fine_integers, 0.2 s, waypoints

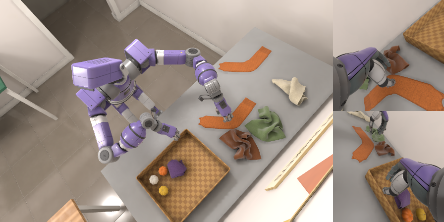R 486 -18 155, 0 0 -100, 90 44 0, 27, tips 15 27 124, 21 68 125, 4 69 125, -12 71 122. L 639 254 154, 0 0 -100, -98 20 0, 43, tips 15 -18 124, 21 -76 125, 4 -76 125, -13 -77 122. Base. Camera 894 -171 1311, -42 18 -89, 71 68 -19
48619,-1816,15499,16588,26631,-41,2654,1519,2693,12402,2071,6752,12482,412,6943,12512,-1249,7109,12200,63868,25360,15359,-19894,24284,6,4328,1515,-1802,12420,2128,-7621,12530,440,-7638,12525,-1255,-7665,12184,0,0,0

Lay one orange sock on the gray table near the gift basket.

46206,1820,15210,17371,26124,-44,3144,1511,2381,12428,2074,7005,12487,411,7024,12564,-1251,7103,12203,65115,26960,15162,-20360,23852,-10,4354,1526,-1847,12432,2125,-7631,12528,439,-7618,12527,-1257,-7646,12181,0,14,1
